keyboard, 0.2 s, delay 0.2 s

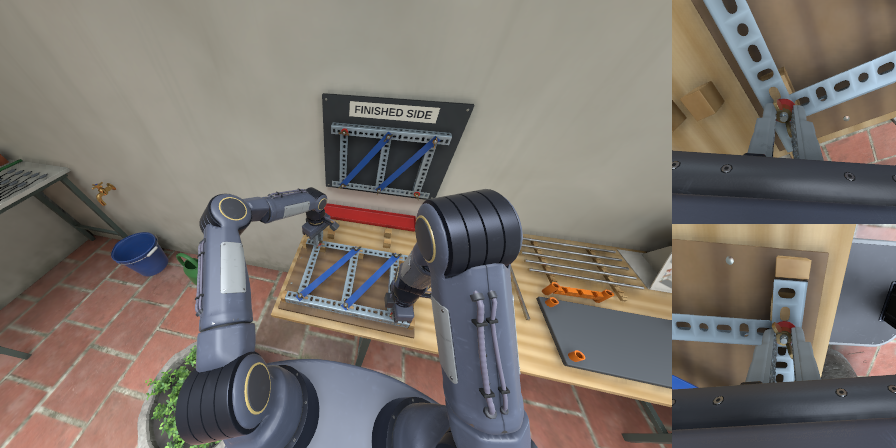R 189 723 281, 0 100 0, -5 0 -100, 14. L -74 725 582, 0 100 0, -66 0 -75, 14. Base. Camera 1592, 0 73 68, 100 0 0

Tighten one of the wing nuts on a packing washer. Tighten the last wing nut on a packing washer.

R> e26 x14 L> d1 e26 x14
